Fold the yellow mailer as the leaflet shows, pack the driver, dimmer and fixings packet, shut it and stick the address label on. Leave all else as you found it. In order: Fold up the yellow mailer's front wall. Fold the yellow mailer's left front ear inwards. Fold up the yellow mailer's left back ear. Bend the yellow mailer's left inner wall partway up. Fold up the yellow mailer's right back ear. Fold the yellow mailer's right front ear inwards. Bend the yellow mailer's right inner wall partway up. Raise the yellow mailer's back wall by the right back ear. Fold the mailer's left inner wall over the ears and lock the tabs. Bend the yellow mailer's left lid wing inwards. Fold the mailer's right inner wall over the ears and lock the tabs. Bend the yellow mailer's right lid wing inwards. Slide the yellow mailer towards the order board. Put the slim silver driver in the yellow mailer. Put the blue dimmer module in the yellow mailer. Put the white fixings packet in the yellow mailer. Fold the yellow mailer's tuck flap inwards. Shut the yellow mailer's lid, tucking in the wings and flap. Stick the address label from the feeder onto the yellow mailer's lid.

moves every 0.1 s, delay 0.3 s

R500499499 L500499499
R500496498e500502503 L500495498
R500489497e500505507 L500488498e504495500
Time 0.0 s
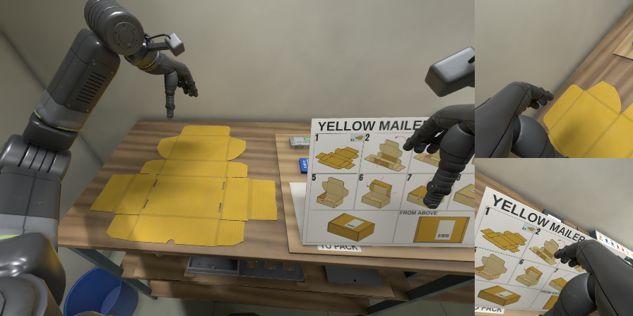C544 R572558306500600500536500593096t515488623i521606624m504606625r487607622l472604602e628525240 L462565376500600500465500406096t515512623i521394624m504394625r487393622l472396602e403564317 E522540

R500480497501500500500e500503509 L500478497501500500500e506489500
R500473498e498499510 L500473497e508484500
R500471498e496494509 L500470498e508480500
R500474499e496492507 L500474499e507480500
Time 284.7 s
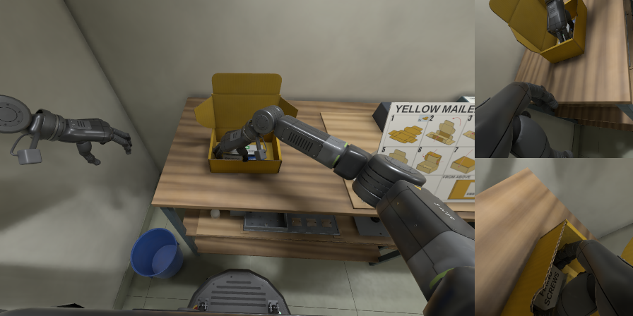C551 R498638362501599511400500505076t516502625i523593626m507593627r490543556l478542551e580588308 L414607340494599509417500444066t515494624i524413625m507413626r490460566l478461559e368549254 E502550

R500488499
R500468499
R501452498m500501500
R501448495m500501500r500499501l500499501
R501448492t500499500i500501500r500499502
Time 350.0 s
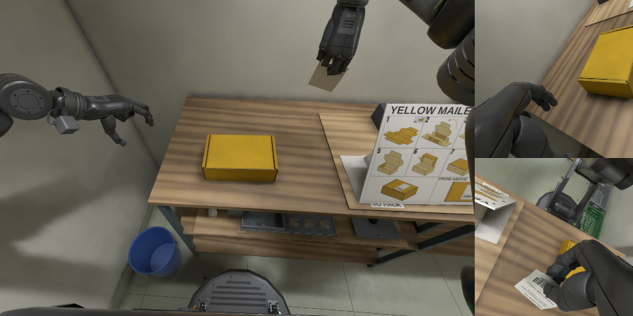C551 R565565382511590543478544413000t516541624i523553625m508550625r490543556l478542551e582525312 L432594351511598513436517426073t515497624i524409625m507409625r490460566l479460560e370558262 E502550

R456530485508494499500e496505503
R456530486508494500500e493506504
R457529486509494500500
R457528486509494500500
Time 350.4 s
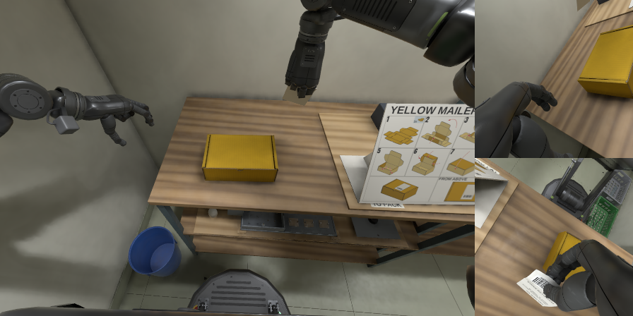C551 R545578377510582556487557419000t516541624i523553625m508550625r490543556l478542551e587527311 L432594351511598513436517426073t515497624i524409625m507409625r490460566l479460560e370558262 E502550

R457530486509494500500
R457530486509494500500
R459528487508495500500e475508508
R473518491505496500500
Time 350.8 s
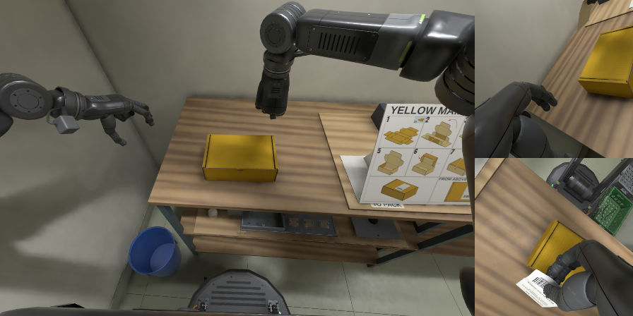C551 R526590371505575566494566426000t516541624i523553625m508550625r490543556l478542551e583530314 L432594351511598513436517426073t515497624i524409625m507409625r490460566l479460560e370558262 E502550

hold
hold
hold
hold
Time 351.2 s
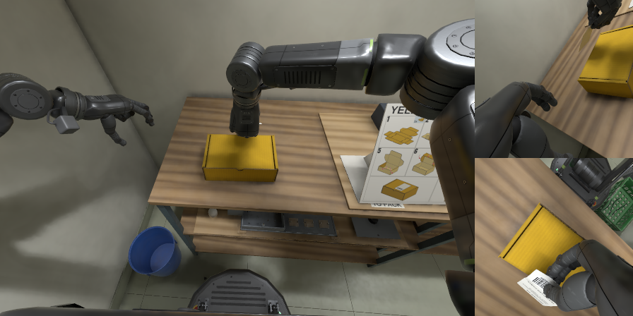C551 R511601367501567574499574433000t516541624i523553625m508550625r490543556l478542551e574533316 L433594351511598513436517426073t515497624i524409625m507409625r490460566l479460560e370558262 E502550

R500499499 L500499499
hold
R500499499
hold
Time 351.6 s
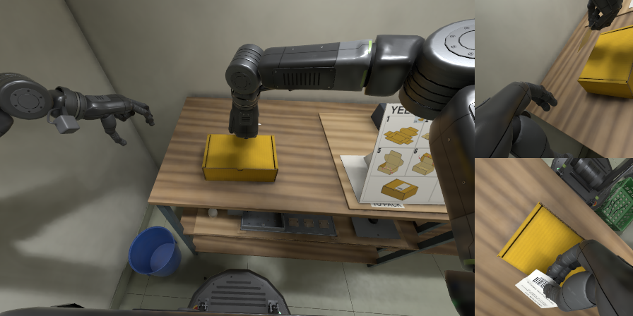C551 R511601367500567574500574433000t516541624i523553625m508550625r490543556l478542551e574533316 L433594351511598513436517426073t515497624i524409625m507409625r490460566l479460560e370558262 E502550

hold
R502502492501503500500 L517501505499507501500t500493500i500506500m500506500
R503505485501505500500 L532504511498514503500t500487500i500511500m500511500
R503507481500504500500 L541506516497518503500t500487500i500512500m500512500
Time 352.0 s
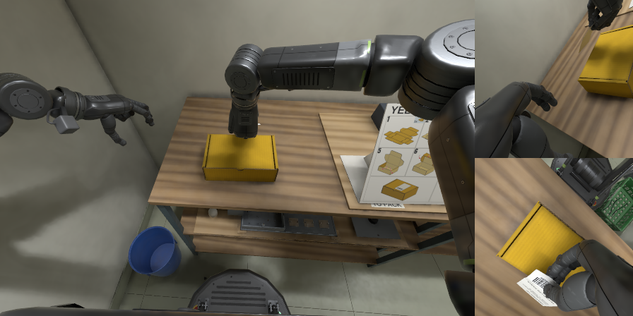C551 R510601367500567574500574433000t516541624i523553625m508550625r490543556l478542551e574533317 L433594351511598513436517426073t515497624i524409625m507409625r490460566l479460560e370558262 E502550

R502508482500503500500 L541506516497518503500t500488500i500512500m500512500
R501510482 L541506515498518503500t500490500i500512500m500512500
R500512482 L540505514499518504500t500499500i500501500m500501500
R500513484 L540505514499518504500t501489498i500505499m499505498r500499498l500500498
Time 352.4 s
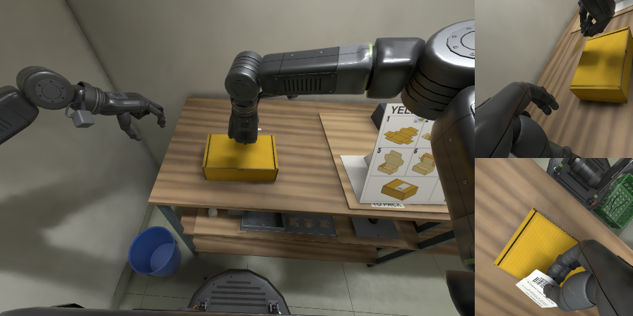C551 R511602364504567574497575433000t516541624i523553625m508550625r490543556l478542551e575533317 L440596355511599510427514434057t515489624i524417625m507417625r490460566l479460560e375563274 E502550

R500514485 L541506514499517504500t500499500i500503500m500503500r499500500l500501500e535503538
R500515487 L540506514499517504500t500498500e537500536
R500516488 L540505514499518504500t500496500i500503500m500502500r500500501l501500500
R500518489 L540506514499518504500t501483496i499508498m500507497r500500497l501499498
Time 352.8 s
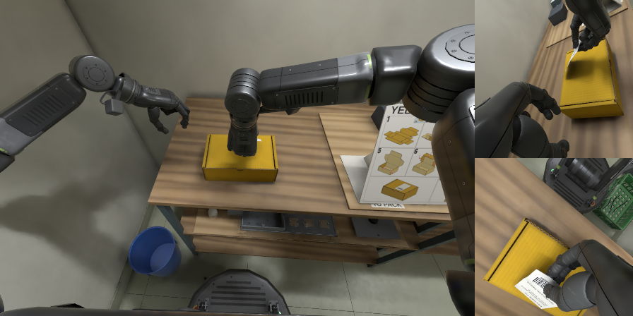C551 R511608356505567574496575434000t516541624i523553625m508550625r490543556l478542551e576534316 L458599362507600504410508457037t515479624i524427625m506427625r490460566l478460559e387567291 E502550

R500516490e497505501 L541506513500516504500t500501500i500501500m500501500r500499500l501500500
R500510493t499516494i499495499 L543508508500510503500t499505501i500498500m500498501r500500501l500500501
L545509502i501495501
L546511499
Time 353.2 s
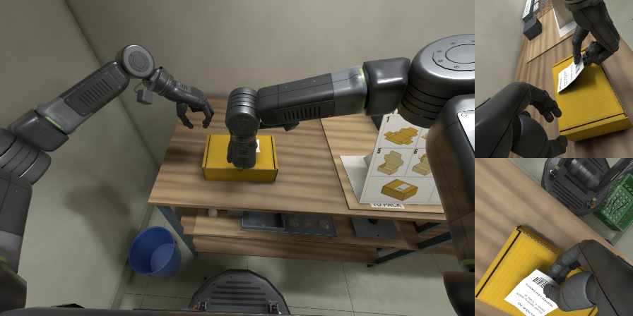C551 R511614352505567574496575434000t516541624i523553625m508550625r490543556l478542551e576538317 L472602367503600500403503478027t516474624i524432625m506431625r490460566l479461559e403568305 E502550

L547512498e530504510
L546514497e530503509
L542515497
L535521496
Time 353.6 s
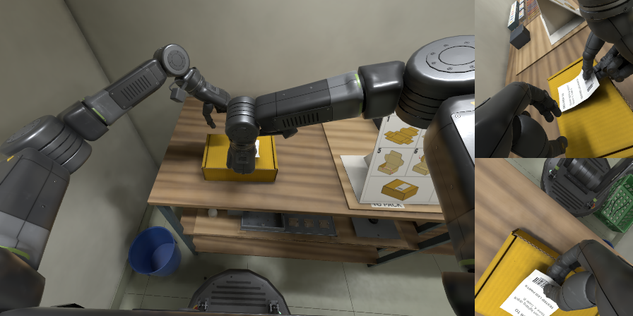C551 R510618349505567574496575433000t516541624i523553625m508550625r490543556l478542551e574538317 L491606370499600500401499490029t515475624i524431625m506431625r490460566l479461560e418569313 E502550

L526526496
L514523497
L506515497
L501507498
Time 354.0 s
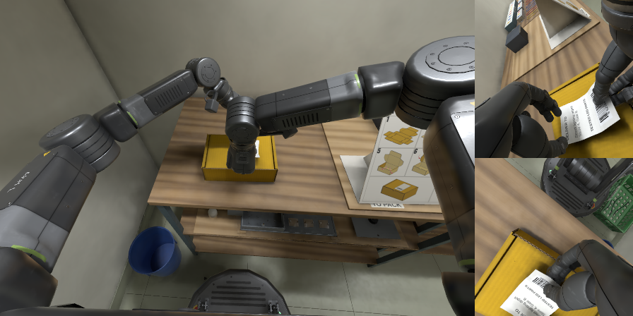C551 R510618350505567574496574433000t516541624i523553625m508550625r490543556l478542551e574538317 L508613370499600500401499489029t515475624i524430625m506431625r490460566l479461560e429571316 E502550

L500502499
hold
hold
hold
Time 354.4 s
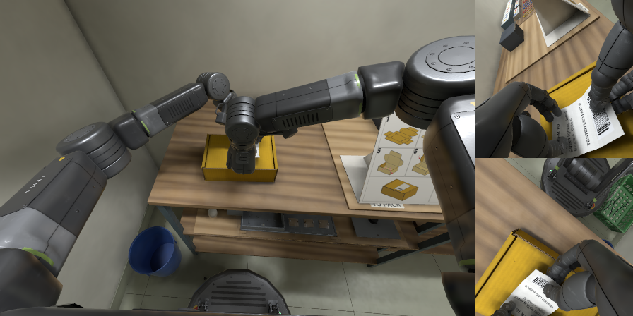C551 R510618350505567574496574433000t516541624i523553625m508550625r490543556l478542551e574538317 L512621369500600500401499489029t515475624i524430625m506431625r490460566l479461560e432575316 E502550

Ri499494497m498491496
hold
L499499499
hold
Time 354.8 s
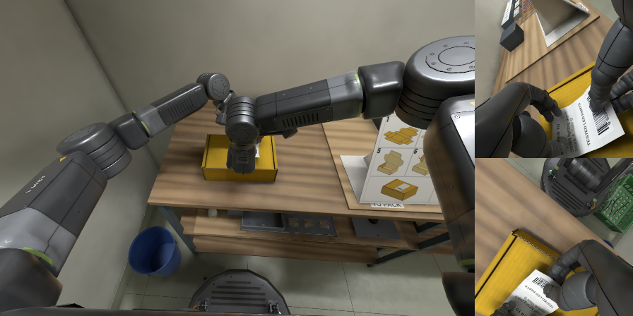C551 R510618350505567574496574433000t516541624i523553625m508550625r490543556l478542551e574538317 L512621369500600500401500489029t515475624i524430625m506431625r490460566l479461560e432575316 E502550

hold
hold
R500496501500497500500 L497497500500497500500
R501493502500495500500i499496498 L495495501500494500500
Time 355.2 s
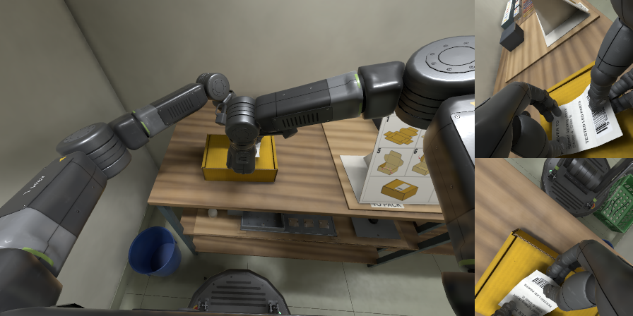C551 R510618350505567574496574433000t516541624i524553625m508550625r490543556l478542551e574538317 L512621369500600500401500489029t515475624i524430625m506431625r490460566l479461560e432575316 E502550

R501492502500493500500
R501494501500493500500
R501498500500493500500
R501501499500493500500 L500499499
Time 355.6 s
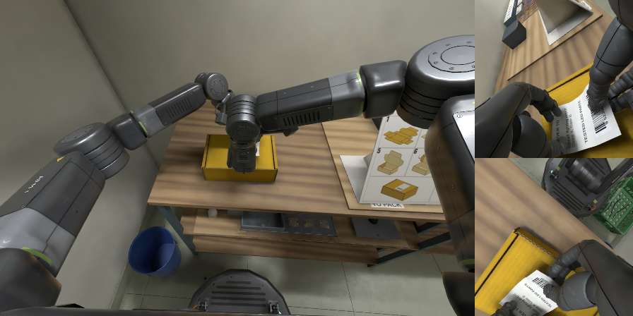C551 R510617350503567574498574433000t516541624i524553625m508550625r490543556l478542551e575537317 L510620370500600500401500485029t515475624i524430625m506431625r490460566l479461560e431575315 E502550

R500504497 L500501499
R500506496500498500500 L500502499
L500502499
R500501498
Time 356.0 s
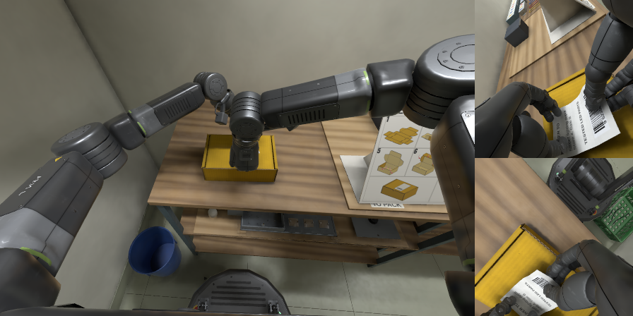C551 R510616351495567574505574433000t516541624i524553624m508550625r490543556l478542551e577537316 L510620370500600500401500484029t515475624i524430625m506431625r490460566l479461560e430575315 E502550

hold
hold
L500500499
L500502499
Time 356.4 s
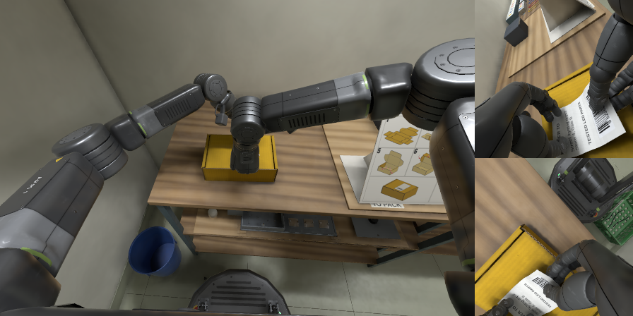C551 R510618350494567574506574433000t516541624i524553624m508550625r490543556l478542551e577538316 L510621370500600500401500484029t515475624i524430625m506431625r490460566l479461560e431575315 E502550

L500503499
L500504499
L500505499
hold
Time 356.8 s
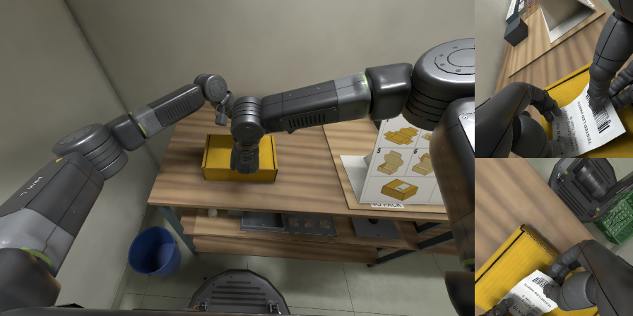C551 R510618350494567574506574433000t516541624i524553624m508550625r490543556l478542551e577538316 L510621370500600500401500484029t515475624i524430625m506431625r490460566l479461560e431575315 E502550

Lt500501501
Rt500516493m497490494 Lm500500501
hold
hold
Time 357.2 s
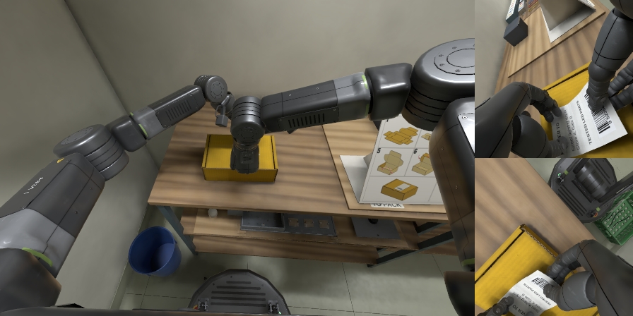C551 R510618350494567574506574433000t516541624i524553624m508550626r490543556l478542551e577538317 L510622370500600500401500484029t515475624i524430625m506431625r490460566l479461560e431576316 E502550

Rm500492496
Lt499501500m500499500
hold
Rt501512495i499497499m500494497 Lm500498500
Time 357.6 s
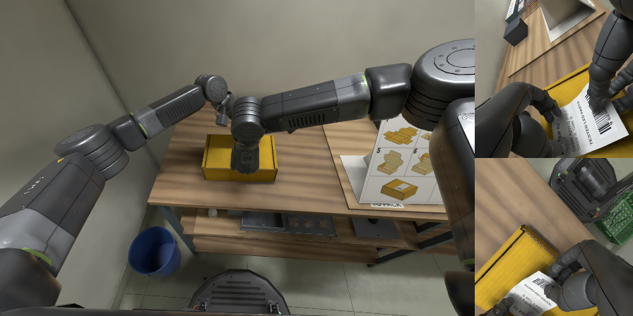C551 R510618350494567574506574433000t515541624i524553624m505550625r490543556l478542551e577538317 L510622370500600500401500484030t515476624i524430625m506432625r490460566l479461560e431576316 E502550

Rt500504499i500499500m500498499
Rt500499500i500501500m500501500
Rt500499500i500501500 Lm500499501
Rt500498500i500502500m499502500
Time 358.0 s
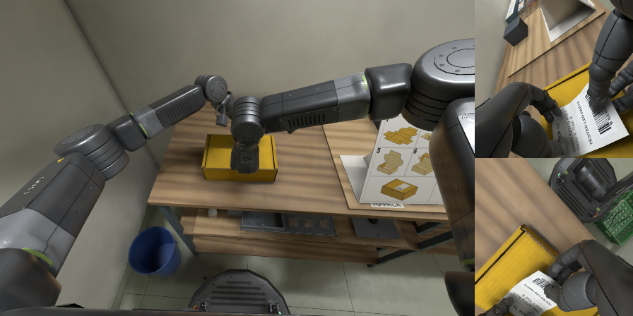C551 R510618350494567574506574433000t515541624i524553624m505550626r490543556l478542551e577538317 L510622370499600500401499484030t515476624i524430625m506431625r490460566l479461560e431576316 E502550

Rt500498500i500502500m499503500
Rt500494500i500506500m499508500r500499501l500499501 Lt499500501
Rt500495500i500506500m500511499r500497503l500500503
Ri500506500m501510498r500498506l500499504
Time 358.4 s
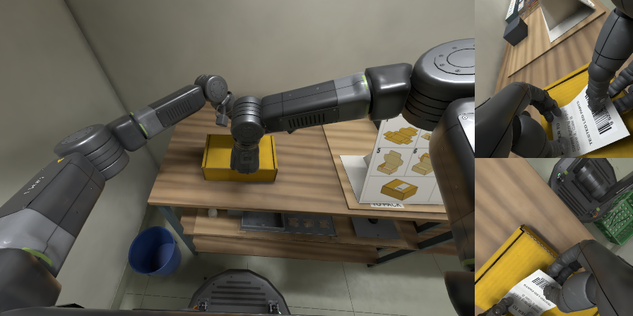C551 R510618350494567574506574433000t515539624i524554625m505551626r490543556l478542551e577538317 L510622370499600500401499484030t515476624i524430625m506431625r490460566l479461560e431576316 E502550

Rt500498500i500504500m501507498l501498506
Ri499503500m502502500r500500503 Lt498501500
Ri499503500m501498501r500500502l501500502 L499504498
Rm501497501r500500502l500500502
